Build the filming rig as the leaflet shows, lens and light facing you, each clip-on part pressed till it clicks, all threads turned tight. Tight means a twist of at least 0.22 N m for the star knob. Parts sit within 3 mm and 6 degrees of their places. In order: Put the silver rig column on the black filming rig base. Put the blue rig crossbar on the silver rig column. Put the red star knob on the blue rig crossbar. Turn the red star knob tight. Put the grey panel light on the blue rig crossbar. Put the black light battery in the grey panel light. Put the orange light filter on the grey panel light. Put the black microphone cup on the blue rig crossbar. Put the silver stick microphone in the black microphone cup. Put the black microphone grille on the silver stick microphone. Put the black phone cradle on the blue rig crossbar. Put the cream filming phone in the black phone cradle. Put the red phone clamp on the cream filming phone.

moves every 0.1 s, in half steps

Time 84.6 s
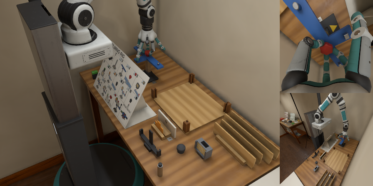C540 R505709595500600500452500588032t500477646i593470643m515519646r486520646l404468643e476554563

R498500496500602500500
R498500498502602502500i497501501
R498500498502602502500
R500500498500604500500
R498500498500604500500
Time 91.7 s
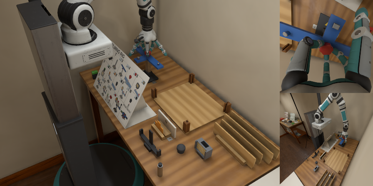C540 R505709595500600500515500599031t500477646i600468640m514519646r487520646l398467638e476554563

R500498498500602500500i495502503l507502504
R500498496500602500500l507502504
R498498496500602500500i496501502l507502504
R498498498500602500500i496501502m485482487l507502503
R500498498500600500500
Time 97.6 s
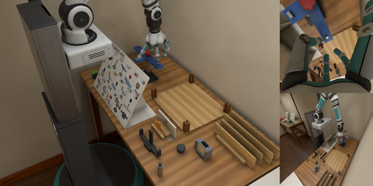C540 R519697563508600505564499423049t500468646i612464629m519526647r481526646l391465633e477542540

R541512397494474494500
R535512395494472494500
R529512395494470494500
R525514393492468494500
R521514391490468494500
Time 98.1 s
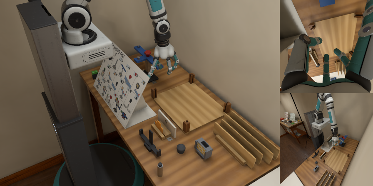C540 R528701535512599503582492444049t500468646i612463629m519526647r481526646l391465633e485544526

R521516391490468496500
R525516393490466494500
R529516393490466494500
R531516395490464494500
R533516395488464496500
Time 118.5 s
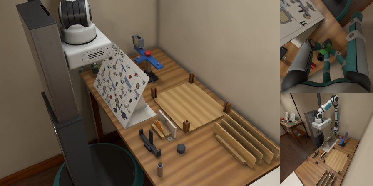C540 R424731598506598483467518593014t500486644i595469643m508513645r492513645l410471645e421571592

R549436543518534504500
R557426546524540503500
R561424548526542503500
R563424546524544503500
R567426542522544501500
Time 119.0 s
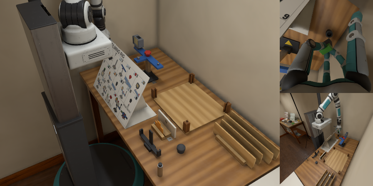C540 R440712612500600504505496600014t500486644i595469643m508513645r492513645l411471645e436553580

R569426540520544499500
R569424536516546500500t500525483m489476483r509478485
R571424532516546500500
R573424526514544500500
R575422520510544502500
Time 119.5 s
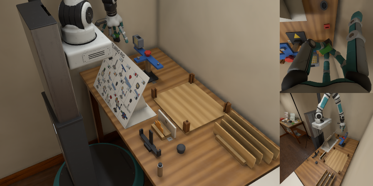C540 R460691622504598518546482587014t500485645i595469643m508513645r492513645l411471645e444541565

R576422514506544504500
R578426508502544506500
R586440500494544508500t500526482m491476483
R594460493486544512500
R592488488478542517500
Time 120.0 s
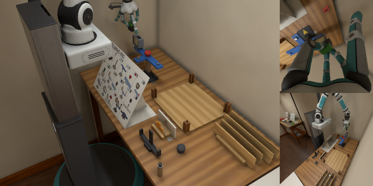C540 R483676623502599511579492560014t500485645i595469643m508512645r492513645l411471645e450537555

R580512484474536517500
R550532487480524513500r508478485
R520542491486512508500
R502528494
hold
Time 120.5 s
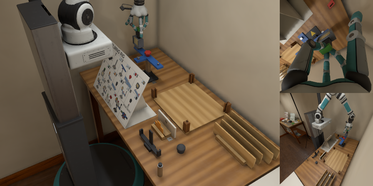C540 R492684621493600497588507547014t500485645i595469643m508512645r492513645l411471645e461545564

hold
hold
R500498498
Rt500526481m491476483r507478486
hold
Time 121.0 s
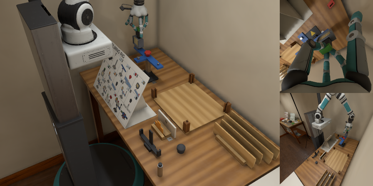C540 R492684620494600497588507548014t500485645i595469643m508512645r492513645l411471645e461545564

hold
hold
hold
R500500496500502502500
R500502496500504502500m492476483
R500506498
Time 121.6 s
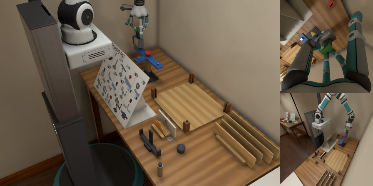C540 R492685620493600497588508546014t500485645i595469643m508512645r492513645l411471645e461546564

R500508498
R500508498
R500508496
R498510496
R498510498m493475482r506478486
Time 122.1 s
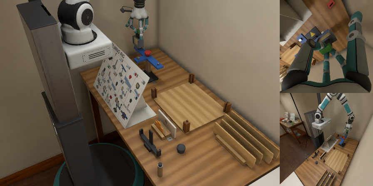C540 R492688620493600497588508546014t500485645i595469643m508512645r492513645l411471645e462547565

R498508498
R500508496
R500510496
R500510498
R498508498
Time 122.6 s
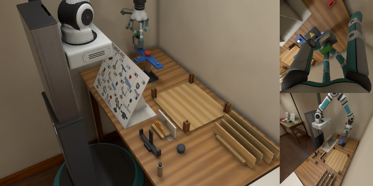C540 R492691620493600497588508546014t500485645i595469643m509512645r492513645l411471645e463549567

R498508498
R498508496
R500508496
R500510496
R500508498m493475483r505478487
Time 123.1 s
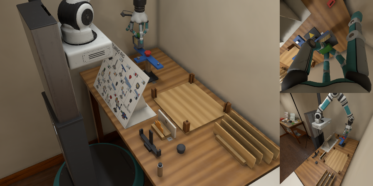C540 R492694620493600497588508546014t500485645i595469643m509512645r492512645l411471645e464551568

R498504498
R498502496
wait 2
Rt500519488i504499498m494482488r504485491
R498500496t500506497i501500499m499494497r501495498
R498498496t500499500i499500500m501500500r500501500
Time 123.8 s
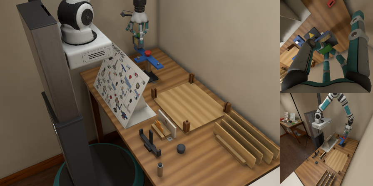C540 R492694621493600497588508546016t500484645i595469643m509513646r491513645l411471645e464551569

hold
R498498496i497501502m501500500r499500500
Rt500500499i499500501m501500500r499500500
Rt500496500i501500500m503504500r497503500l496499498
Rt500496500i503499498m503504499r496503500
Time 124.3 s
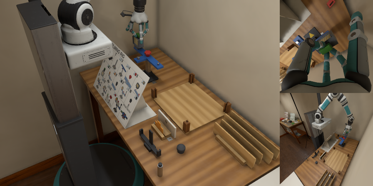C540 R492694620493600497588508546022t500480645i595469643m511516646r490516645l410471645e464551569

Ri504499497m503503499r496503500
Ri505498496m502502500r498501500l494498497
Rt500499501i512496491m501501501r499501501l488496493
R500486498502500498500t500498501i519494485m502502501r499502501l481493486
R500462496504498498500t500503499i516495487m499498499r501498499l486495489
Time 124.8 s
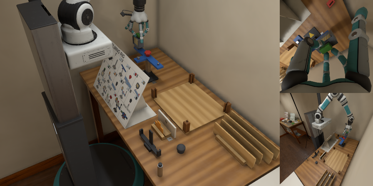C540 R492692621494600498588507546030t500477646i604466637m514519646r487518646l394465635e464550568

R504454490512492492500t500500501i512496490m500500501r500500501l490497492
R509464480520488483500t500502500m499499500r501499500l496499497
R517478468525488477500t500507497i502499498m496495498r504495498l503501502
R529482455527490475500t500501500i502499498m499500500r500499500l500500499
R540484441525494473500t500497501i502500498m501501501r499501501
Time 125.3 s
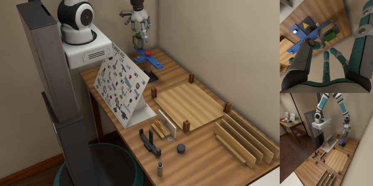C540 R498684613511598519582481553022t500482645i611464631m511516645r489515645l392465633e459540556

R548488429521498471500l496499496
R554490421517500472500i501500499l494498494
R558492416515502474500
R560492414509504478500l496499496
R562494410503506480500l496499496
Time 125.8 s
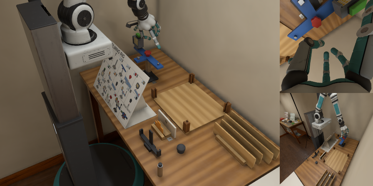C540 R514682593533589531575455548028t500478646i613464629m513518646r487517647l390465632e460535544

R560494410499506480500
R558496408498506484500l496498496
R554498409494506488500
R552498409492508490500
R548498407490508492500
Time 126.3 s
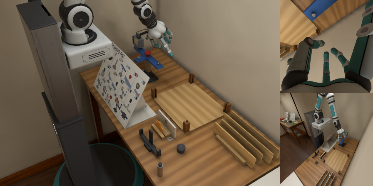C540 R529681569545585526572448546028t500478646i613464629m513518646r487517647l389464631e465534535

R543498405488508494500
R537500403486508496500
R531500401486508496500
R527502399488508498500
R523504397488510500500
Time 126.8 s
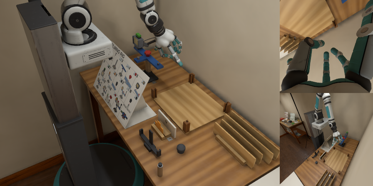C540 R538682543549586513573451547028t500478646i613464629m513518646r487517647l389464630e469534525

R519506397486510500500
R513508398486508502500
R507512396488508504500
R503516396488508504500
R497520398490508504500
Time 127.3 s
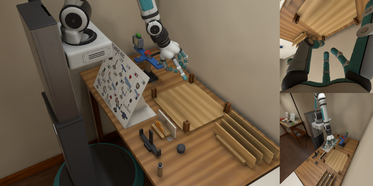C540 R541685515547588501578458547028t500478646i613464629m513518646r487517647l389464630e473535516

R493524400492506506500
R487530402492504508500
R481536404494504510500
R476544409498502510500
R468550415500500510500
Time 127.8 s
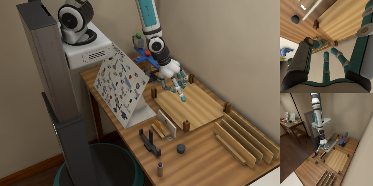C540 R536696489540592497582466546028t500478646i613464629m513518646r487517647l389464630e480541502

R462554423500500508500
R458556429502500508500
R450562437504498508500
R448564443504498506500
R449560453502500504500
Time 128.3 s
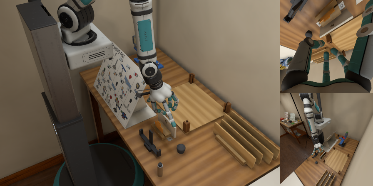C540 R524713472534594501583470547028t500478646i613464629m513518646r487517647l389464630e487552483

R457550465502500502500
R469534481502500502500
hold
R498500500
hold
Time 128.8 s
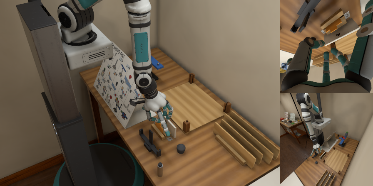C540 R519719468533594502583470546028t500478646i613464629m513518646r487517647l389464630e488559474

hold
hold
hold
R496500502
hold
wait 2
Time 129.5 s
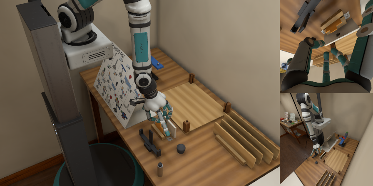C540 R519719468533594502583470546028t500478646i613464629m513518646r487517647l389464630e488559474

R494520512504498508500t500503500m498497500r502497500l499500499
R491540524510496514500t500504500m497496500
R489548528512494516500t500501500m499499500r501499500
R487546524510496516500t500506497i498501502m497495497r504495497l499500499
R490530518506498510500t500501500i500499500m499499500r501499500l498499498
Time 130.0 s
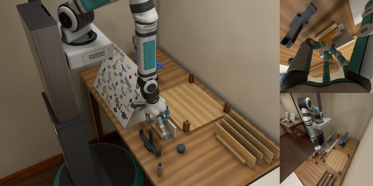C540 R516730474521597511585477547018t500483645i612464630m510514645r490514645l390464632e494567473

R494514510t500503499i499500500m498498499r502497499
R494514508t500507497i496501503m496494497r504494497l501500500
R492518508t500513492i494502505m492490493r507490493l504501503
R496512506t500497501i502500498m501502501r499501501l497499497
Rt500492505i504499497m503506504r496506504l492498493
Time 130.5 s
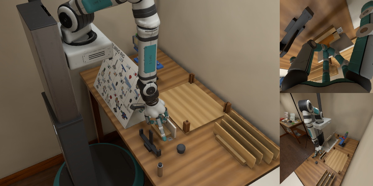C540 R515734476521597511585477547008t500488643i610464632m508509644r492509644l393465635e497571473

hold
Rm502503502l496499496
Rt500501500m500499500r501499500
R498500502t500505500m497496500r503496500
Rm497496500
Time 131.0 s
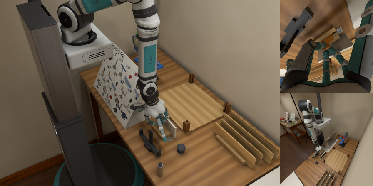C540 R515734476521597511585477547013t500485647i613463629m509512647r491511647l388464629e497571473

R498502502t500505500m497496500r503496500
R498502502t500505500m497495500r504496500
Rt500505500m497495500r504496500
Rt500505500m496495501r505494501
Rt500501499m495494501r505494501
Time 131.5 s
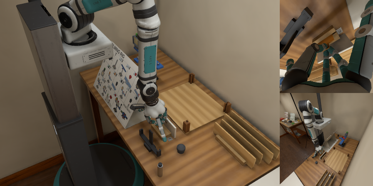C540 R515734476521597511585477547003t500491647i613463629m507508650r494508650l387464629e497572473

Rt500508494i498500501m493493493r506493493l502501502
Rt500515489i496501504m489487486r510487486l505502505
Rt500521485i494502505m486484482r513484482l506502505
Rt500518487i494502505m487484485r513484485l506502505
Rt500517489i494502505l506502505
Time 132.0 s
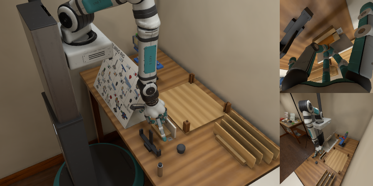C540 R515734476521597511585477547000t500494644i606465635m506507647r494507647l394466635e497572473

Ri494502505l506502505
R498496500i494502504l506502504
R502482494i494502504l506502504
R506464486i495502504l506502504
R509452480i494502504l507502504
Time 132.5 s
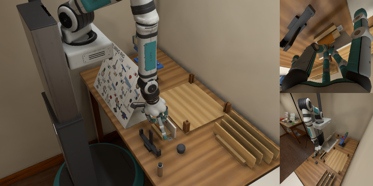C540 R516729474521597511585477547000t500494645i599468641m506507647r494507647l403469641e495568473

R511448478i496502502
R509450480i500501500
R508454482500502498500i499500500l503501501
R508462488498506494500i497501501l503501501
R510468494496508490500i497501501l503501501
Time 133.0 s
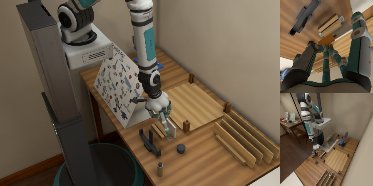C540 R519717469524597509586475545000t500494645i593470643m506507647r494507647l409471644e487558475

R514466502494510488500i497501502
R516462508494510488500i497501502
R524456517492510486500
R531450529490508486500i499500500
R539444545490506488500
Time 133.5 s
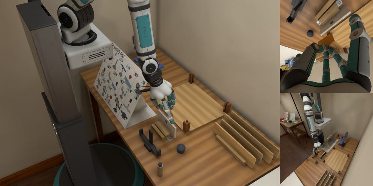C540 R526705474536593499586468540000t500494645i590471645m506507647r494507647l410471645e484549484

R546440559492504488500
R546444571494502490500i499500500m487483485
R542448579496502492500
R538454585498500492500
R532460587500496492500
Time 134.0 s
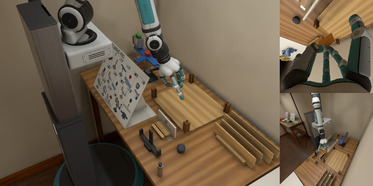C540 R538691494543590494584463541000t500494645i589471645m506507647r494507647l411471645e479539503

R526464591502494494500
R519468596506494494500
R511474600508492494500
R503478600510492496500
R495482600510492498500
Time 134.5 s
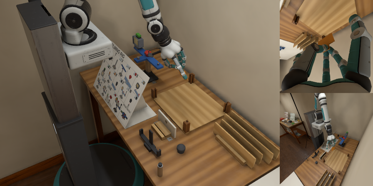C540 R542684521547588502579457544000t500494645i589471645m506507647r494507647l411471645e473535517

R487486600512490500500
R481488601512490500500
R477490599512490500500
R473490599512490502500
R469490597512490502500t500517488m486483485r513484487
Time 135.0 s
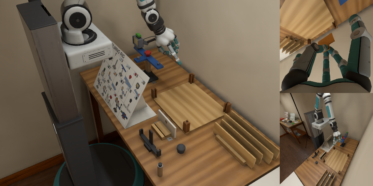C540 R536681549546588514575453546000t500494645i589471645m506507647r494507647l411471645e468533526

R463490595512490502500
R457490595512492504500
R452490591512492504500
R450488589512492506500
R446486587510492508500
